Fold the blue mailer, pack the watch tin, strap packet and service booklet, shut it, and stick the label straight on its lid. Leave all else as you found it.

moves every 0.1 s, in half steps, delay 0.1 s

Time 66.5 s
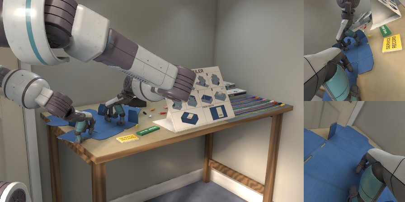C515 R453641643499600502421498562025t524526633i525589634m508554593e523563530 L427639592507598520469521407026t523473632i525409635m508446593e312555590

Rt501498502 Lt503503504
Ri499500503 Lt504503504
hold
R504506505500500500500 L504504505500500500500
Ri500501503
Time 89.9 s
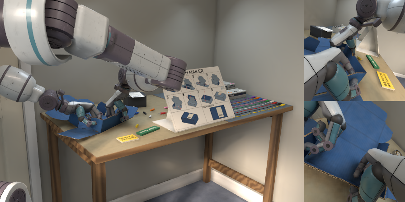C515 R458639645522596485421527555014t524528633i527571635m508554593e516557543 L436631613565565461443508419000t527457633i528435635m509444578e290547587

Lt500501500i500499500
Ri500496501 Lt499503499i499497500m500500499
Ri500495500 Lt499507499i499491500m500502504
Ri500498500 Lt498511501i498487500m500501508
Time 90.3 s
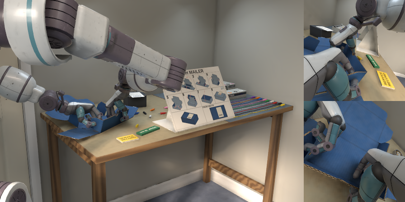C515 R459639645523596485421527555013t524528633i527568635m508554593e516557543 L437632613565565461442508419002t526460633i527431635m509444579e290547587

Rt501506499i501497498m500500498 Lt498511502i498486500
Rt501511497i501493496m500499496 Lt499510501i499488500m499500508
Rt501514495i502490494 L502504501t499509500i498489500m499500507
Rm500500496 Lt499507501i499491500
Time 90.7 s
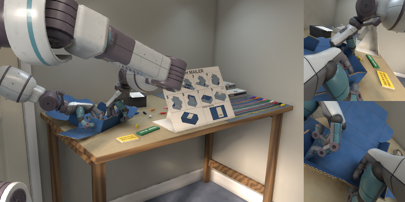C515 R460640644523596484421528555003t525534633i529563631m508554590e516557543 L437632613565565461442508419021t525472634i526417635m509446588e290547587

Rt501512496i501493499m500500496 Lt499504500m500500503
Ri501492499m500500496 Lt500500499
Rm500500496
Rm500500496 Lt501498499
